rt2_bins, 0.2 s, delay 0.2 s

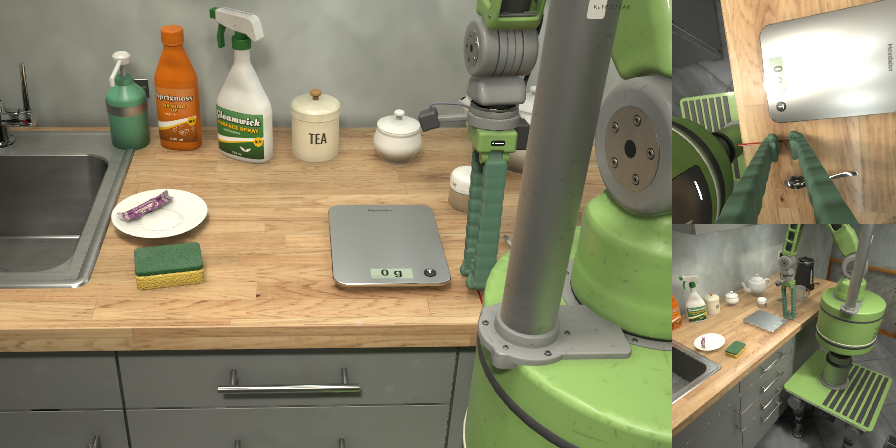R 370 96 26, -13 0 -99, 99 2 -13, 19. Camera -600 359 707, 85 -5 -53, -4 -100 2

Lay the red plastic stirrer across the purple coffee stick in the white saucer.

0 116 128 128 128 128 128 221
